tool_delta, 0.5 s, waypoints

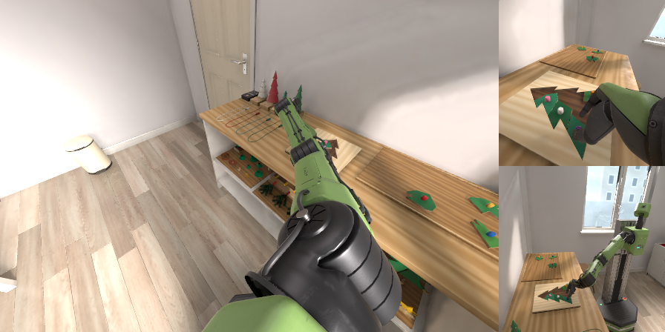R 280 499 648, 27 91 32, 71 4 -70, 15, tips 15 26 125, 15 68 126, 7 43 74, -10 40 66. Base. Head -49 46. Camera 562, 0 72 70, 100 0 0

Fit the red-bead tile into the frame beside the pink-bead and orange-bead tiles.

R497502474505472518499t501500500i500500500m500500500r500500500 B500500500
